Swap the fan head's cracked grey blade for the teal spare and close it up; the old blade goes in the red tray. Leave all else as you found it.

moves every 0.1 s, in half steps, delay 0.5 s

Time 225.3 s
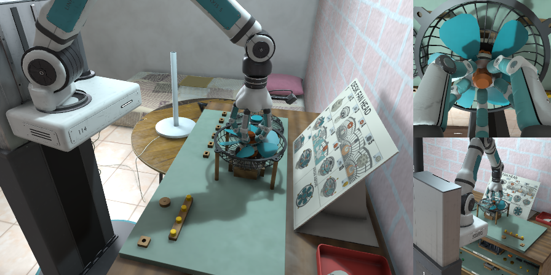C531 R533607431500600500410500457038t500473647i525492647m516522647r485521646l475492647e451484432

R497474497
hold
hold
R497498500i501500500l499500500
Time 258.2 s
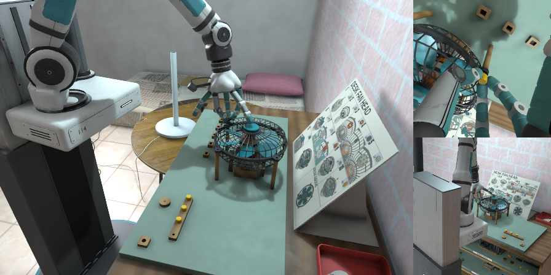C531 R518606455516597484566501575009t500488647i612464629m507511648r493510646l390464630e436476444

hold
hold
R499508496
R499512496
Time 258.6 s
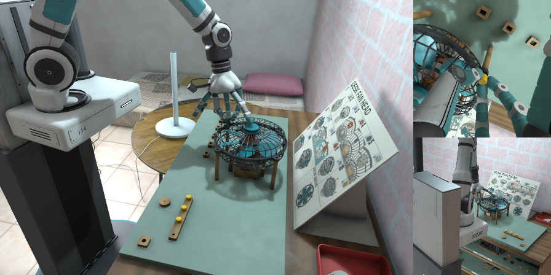C531 R518606455516597484566501575009t500488647i612464629m507511648r493510646l390464630e436476444

R499514496
R499514496
R499518496
R499518496
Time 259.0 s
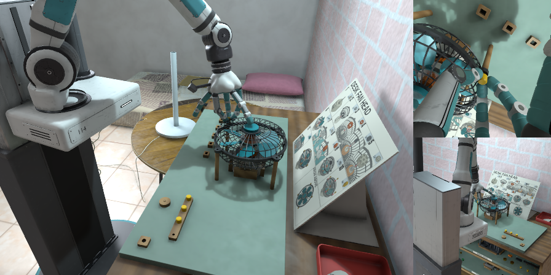C531 R518606455516597484566501575009t500488647i612464629m507511648r493510646l390464630e436476444

R499520496
R499520496
hold
hold
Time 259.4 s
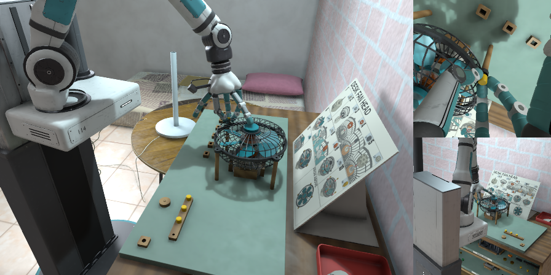C531 R518607455516597484566501575009t500489646i612464629m507511647r493510646l390464630e437477444

R499510499
R497502497
R497496497
R497494497
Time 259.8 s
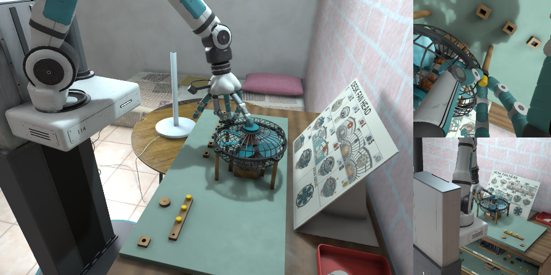C531 R518608455517597484566501575009t500489646i612464629m507512648r492510646l390464630e437477444

hold
R499496499
hold
hold
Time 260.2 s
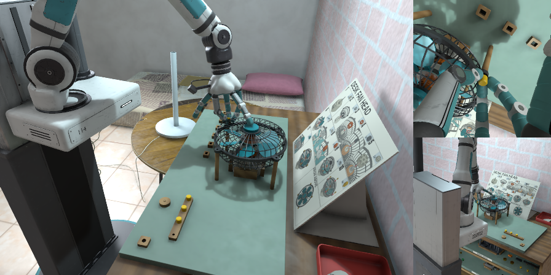C531 R518607455516597484566502575009t500489646i612464629m507512648r492510646l390464630e436477444

hold
hold
hold
R497494500
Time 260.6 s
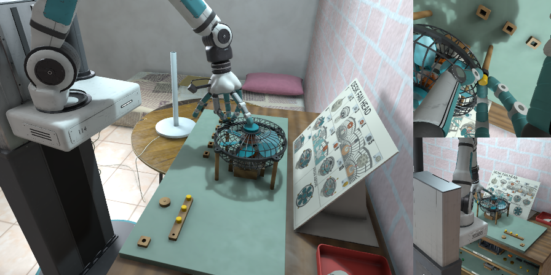C531 R518607455516597484566501575009t500489646i612464629m507512648r492510647l390464630e436476444

hold
R497494497
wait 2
R497498500
hold
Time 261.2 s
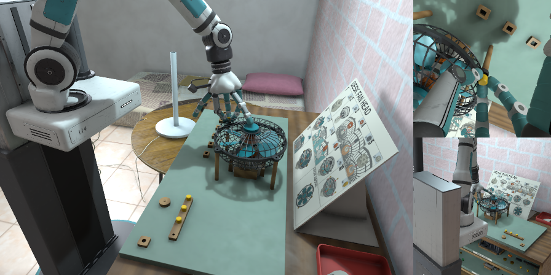C531 R518606455516597484566501575009t500489646i612464629m507512648r492510647l390464630e436476444

hold
R499492499
R499486496
R500482492
R501482489
R500488492
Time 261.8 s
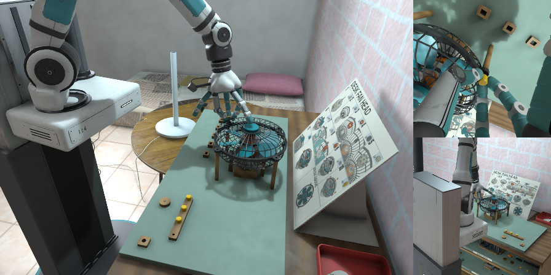C531 R518606455516597484566501575009t500489646i612464629m507512648r492510647l390464630e435476444

hold
hold
hold
R497472500
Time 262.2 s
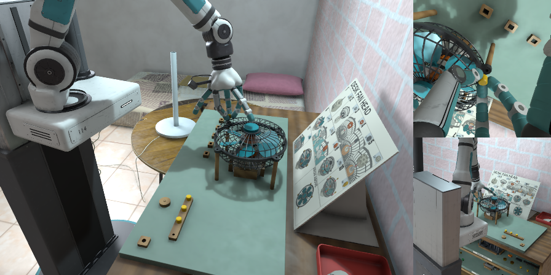C531 R519603454516597484566501575009t500489646i612464629m507512648r492510647l390464630e434475443

R496446496500504500500
R487436474503514500500
R477446448504526502500
R467478422507540502500
R461512406507552502500
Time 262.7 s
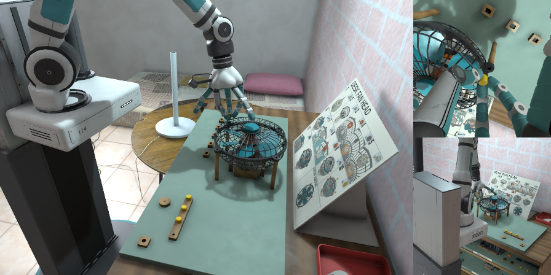C531 R519602453516597484566502575009t500489646i612464629m507512648r492510647l390464630e432475442

R458526400504554502500
R458528400503554503500
R458528400503556503500
R457528399503556503500
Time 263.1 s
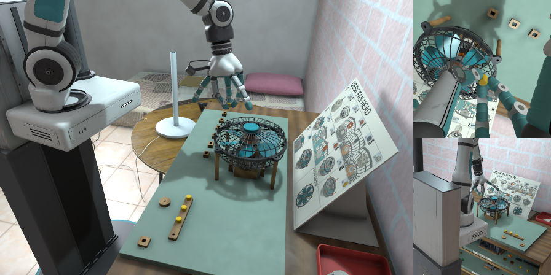C531 R516590446513598485576500565009t500489646i612464629m507512648r492510647l390464630e423471438

R457526399500554503500
R457526401500554503500
R457528401497554503500
R458528400496554504500
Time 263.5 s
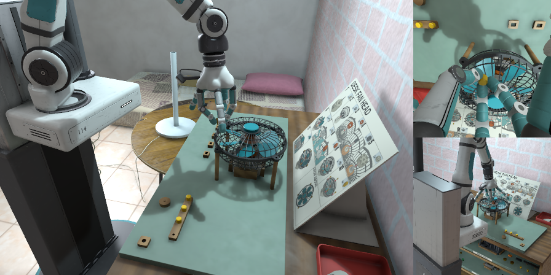C531 R507596424505599485596499528009t500489646i612464629m507512648r492510647l390464630e423471433

R458526400496554504500
R457528399494554503500
R457530401493554504500
R460534404493552504500
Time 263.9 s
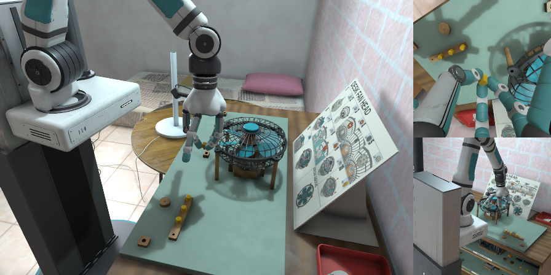C531 R497602401497599486599501486009t500489646i612464629m507512648r492510647l390464630e426472427

R466554420491542502500
R475572439493530501500
R486568467496516501500
R495550488497506500500
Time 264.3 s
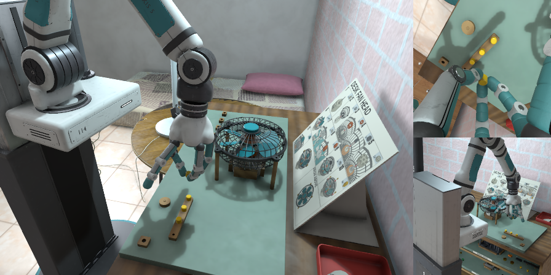C531 R488609379488598487584503446009t500489646i612464629m507512648r492510647l390464630e431475418

R497526500
hold
hold
hold
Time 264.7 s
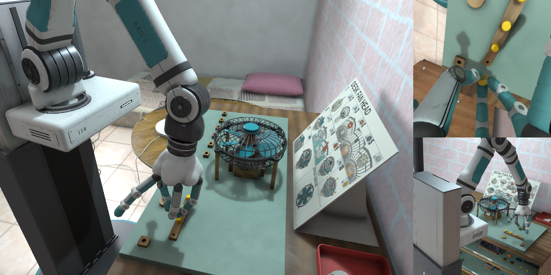C531 R481622363482598487565502424009t500489646i612464629m507512648r492510647l390464630e440482407

hold
hold
R501510501503500494500
R504522504505500490500
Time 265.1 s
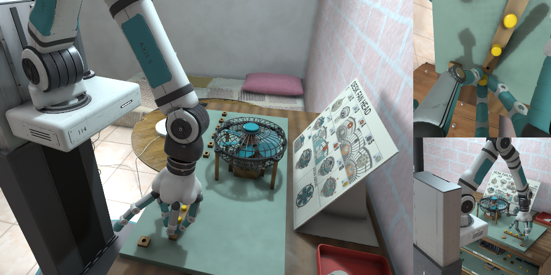C531 R481627363482597486564501423009t500489646i612464629m507512648r492510647l390464630e442484405

R503518503502500493500
R501508501
R499504501
R497504500
R497504500
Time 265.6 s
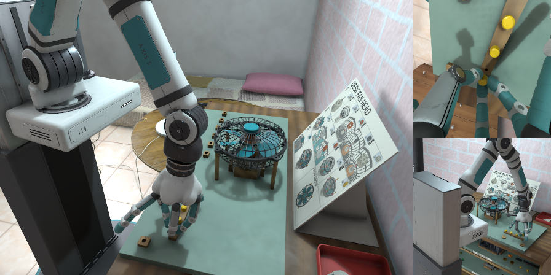C531 R482630363485598488564500423009t500489646i612464629m507512648r492510647l390464630e443485404

R497504500
R497502500
hold
hold
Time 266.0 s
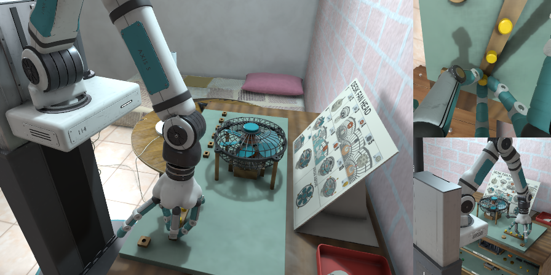C531 R482631363487598488564499423009t500489646i612464629m507512648r492510647l390464630e443485404

Rt500505497m497495497r502497498l499500499
Rt500501500m500499500r500499500l499500500
Rt500499500m500501500r500501500l499500500
Rm501500500l501500500
Rt500498500m501500499r500500499
Rm501500499r499500499
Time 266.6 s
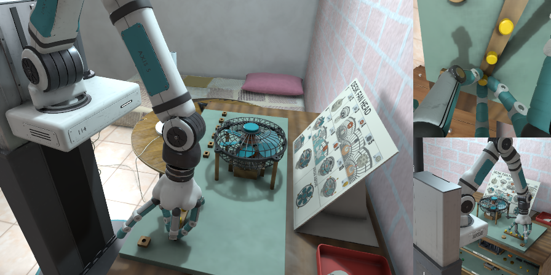C531 R482632363487598488564499423009t500489646i612464629m507512648r492511647l390464630e444486404

Rt500493500m503503499r497504499l499500499
Rt500488501m506506499r494507500l498499499
Rt500487501i501500500m505505499r495506500l500500501
Rt500495500m503503499r498503500l497499499
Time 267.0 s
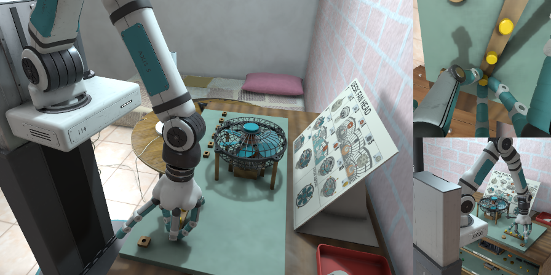C531 R482632363487598488564499423013t500488646i612464629m508514649r492512647l390464630e444486404

Rm501500500l497499498
Rt500502500
hold
hold
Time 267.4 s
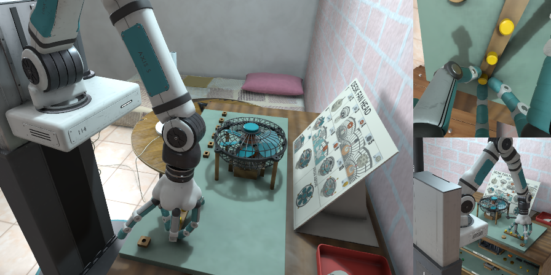C531 R482632363486598488564499423025t500480646i612464629m512517647r488516646l390464631e444486403

hold
R497486500t500501500m498498499r500499500
R496472498500500503500t500502500m499499499
R494474500498500507500t500511495i499500501m493491495r505492496l502501502
R494482500497500508500t500501500i500499500m499499500r500500501l500500501
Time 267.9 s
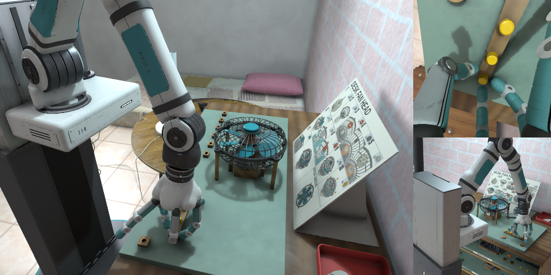C531 R482632363487598488564499423029t500478646i613464629m514518647r487518646l387463629e444486404

R496490498t500499501r500500501
Rt500511494i499501501m494492495r507491495l503501502
Rt500499501i501500499m501501501r500500501l500500499
Rt500505498i500501500m497496498r504495498l501500501
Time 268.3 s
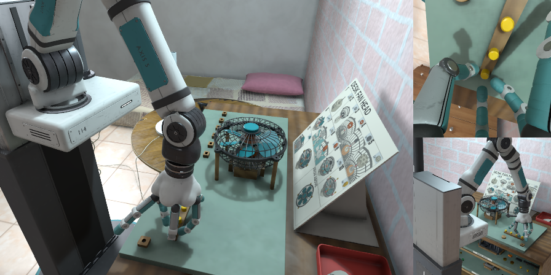C531 R481628363484598487564500423023t500481645i613464629m511516645r488516646l387464629e442484405

Rt500493504i503499497m504505503r497504503l498499499
hold
Rl499500499
R497500503t500498501
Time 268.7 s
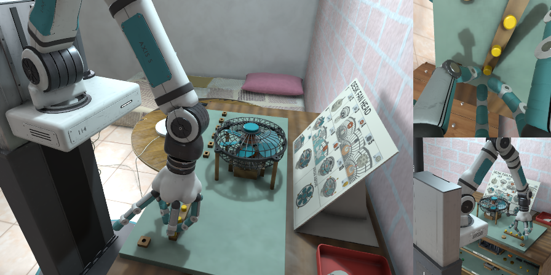C531 R481627363482597486564501423009t500489642i611464631m508511643r492511644l390464631e442484406

hold
Rl497499497
hold
hold
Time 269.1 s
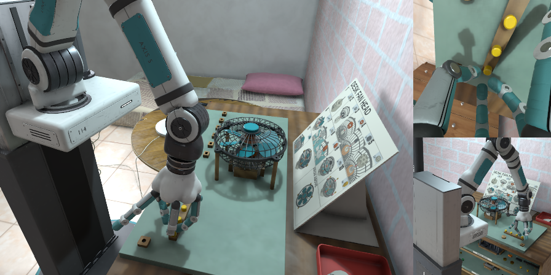C531 R481627363482597486564501423020t500482646i611464631m511515646r490514646l387463629e442484406

R504512499l498499498
R509524498
R506524497
R501516499
R499506501
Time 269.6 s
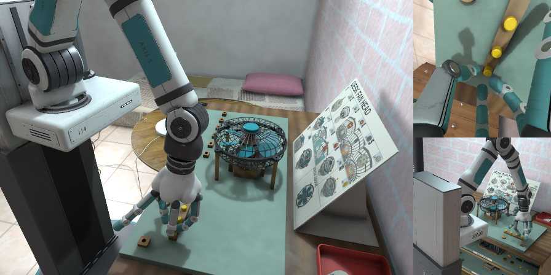C531 R481627363482597486564501423021t500481646i612464630m511515646r489515646l388464630e442484406

hold
R497500500
hold
hold
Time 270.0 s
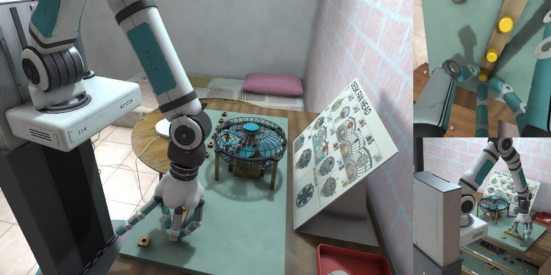C531 R482632363482597486564501423021t500481646i612464630m511515646r489515646l387463629e446487404

hold
Rt500503500i501500499m499498501r502497500
Rt500505500m498497501r503496500
Rm497497500
Rt500505500m496495500r503496500
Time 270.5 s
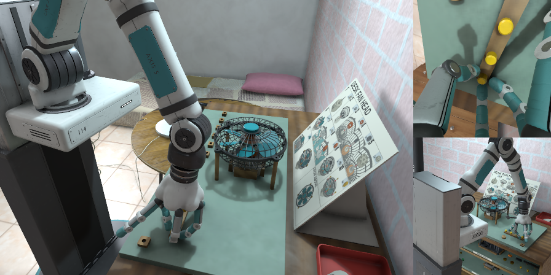C531 R482632363482597486564501423021t500481646i612464630m511515646r489515646l387463629e446487403

Rt500501499m499499499r501499499
Rt500514491i499500500m492489492r508489492l502501502
Rt500527479i497501502m485479482r515479482l505502504
Rt500534470i494502505m482475476r518475475l507502506
Rt500538464i493502505m480472471r519474472l506502505
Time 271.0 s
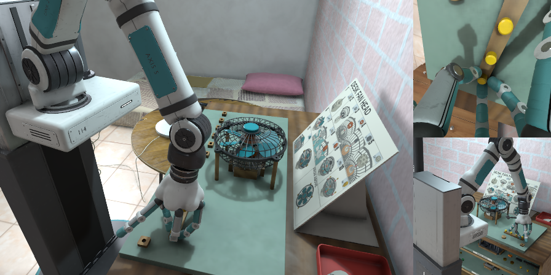C531 R482632363482597487564501423013t500486647i612464631m509512647r492511647l387463629e446487403

Ri493502506m479471470l506502505
Rt500539462i493502505r519473471l506502505
Rm479471469l506502504
Ri494502505l506502504
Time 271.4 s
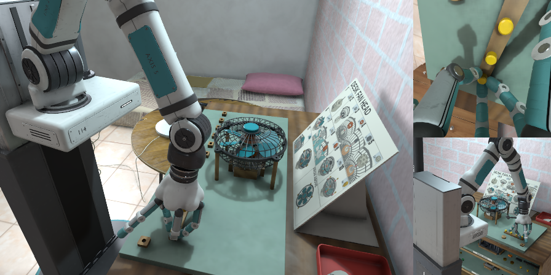C531 R482632363482598487564501423008t500487646i609465633m507510645r494508644l392465633e446487403

Ri504499497l491497492
Ri509497492l488496489
Ri510497490
Ri509497491
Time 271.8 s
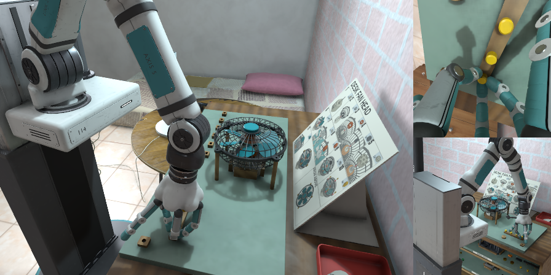C531 R482632363483598488564502424008t500487646i606466635m507510645r495507644l398467639e445487403

Ri502499498
Ri499500501
Ri496501504
hold
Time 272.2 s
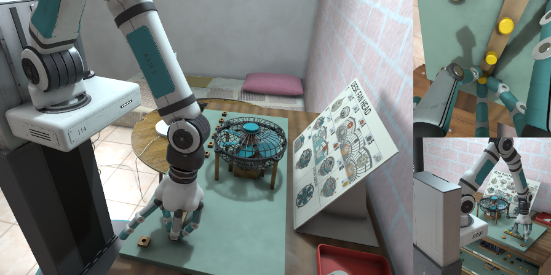C531 R482632363483598487565501424007t500487646i612464630m508510645r495507644l390464630e445487403

hold
hold
R500482500
R500462500
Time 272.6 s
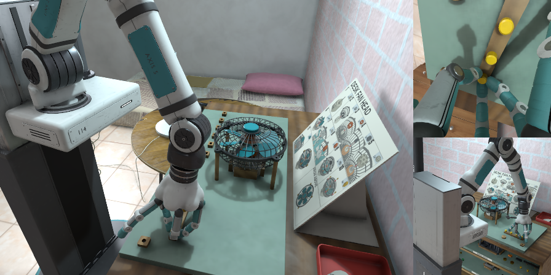C531 R482632363482597487564501424007t500487646i612463630m508510645r495507644l390464630e446487403

R503428506500498500500
R503414519500492500500
R516426550504474499500i501500499
R530446581507456499500i502499497
R538460595507448499500i504499496
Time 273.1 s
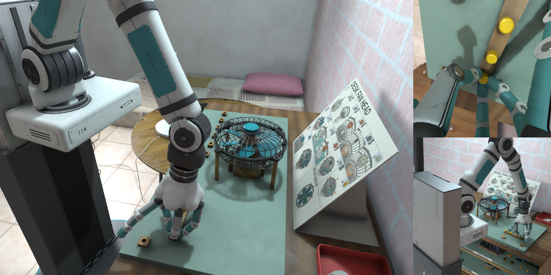C531 R483629363482597486564501423000t500494641i611464631m506504642r497503640l390464630e444485405

R537466601507444496500i506498494
R539468603507442496500
R539468603504444496500
R539468603503444497500
